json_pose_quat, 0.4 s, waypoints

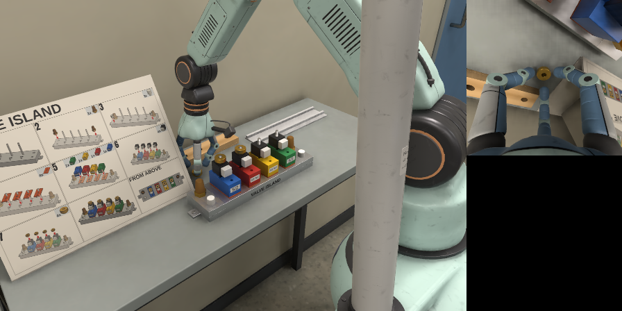R 470 118 33, 0 9 -100, 4 99 9, 36, tips 0 -26 146, 23 13 147, -22 13 146. Base. Camera -241 555 586, 66 -52 -54, -63 -77 -3
{"arm": {"position": [0.470, 0.118, 0.033], "rotation": [0.001, -0.021, -0.999, -0.046], "gripper": 0.036, "thumb": [0.000, -0.026, 0.146], "index": [0.023, 0.013, 0.147], "middle": [-0.022, 0.013, 0.146]}, "base": [0.000, 0.000, 0.000]}

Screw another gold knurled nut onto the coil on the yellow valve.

{"arm": {"position": [0.470, 0.118, 0.017], "rotation": [0.000, -0.022, -0.999, -0.046], "gripper": 0.037, "thumb": [0.000, -0.027, 0.146], "index": [0.023, 0.014, 0.146]}, "base": [0.001, 0.000, 0.000]}
